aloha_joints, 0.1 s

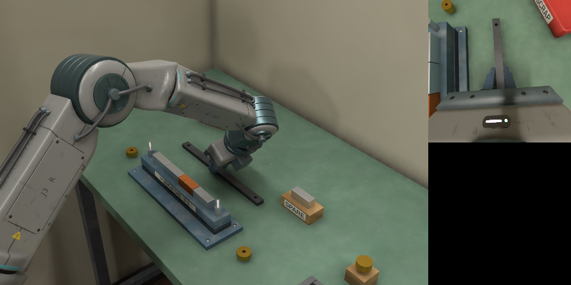R joints -2 48 -19 79 56 64 67, 695 13 16, 17 53 -83, 95 -31 -1, 18. Torso joints 393. Camera -74 -520 730, 67 47 -57, 56 -82 -2
[-0.031, 0.839, -0.336, 1.387, 0.969, 1.115, 1.168, 0.16, 0.393]

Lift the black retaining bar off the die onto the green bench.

[-0.031, 0.840, -0.336, 1.386, 0.969, 1.115, 1.168, 0.39, 0.393]
